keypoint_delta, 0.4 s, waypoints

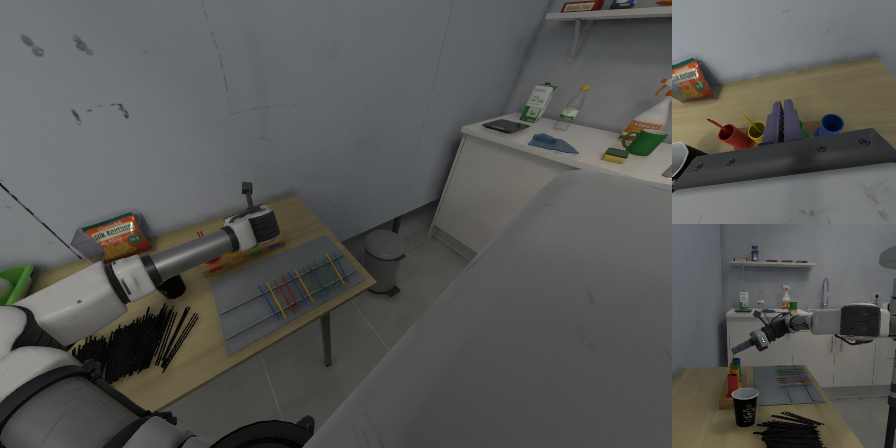R -287 418 536, -55 43 71, 79 0 61, 3. Base. Camera 569, 0 64 77, 100 0 0

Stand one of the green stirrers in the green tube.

R499502500492500494508500506 B500500500
